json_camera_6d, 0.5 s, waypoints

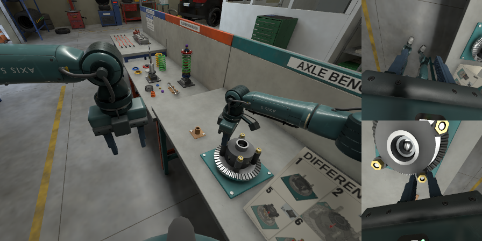R 184 81 650, 0 77 64, -56 54 -64, 24. L -132 63 407, 0 77 64, 93 -23 27, 58. Base. Camera 619, 0 -77 -64
{"right": {"position": [0.184, 0.081, 0.650], "rotation": [0.832, 0.356, -0.426, -0.555, 0.536, -0.636], "gripper": 0.024}, "left": {"position": [-0.132, 0.063, 0.407], "rotation": [-0.355, -0.600, 0.717, 0.935, -0.226, 0.274], "gripper": 0.058}, "base": [0.000, 0.000, 0.000]}

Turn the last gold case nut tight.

{"right": {"position": [0.183, 0.081, 0.650], "rotation": [0.846, -0.341, 0.410, 0.534, 0.539, -0.651], "gripper": 0.024}, "left": {"position": [-0.132, 0.063, 0.407], "rotation": [-0.355, -0.600, 0.717, 0.935, -0.226, 0.274], "gripper": 0.058}, "base": [0.000, 0.000, 0.000]}
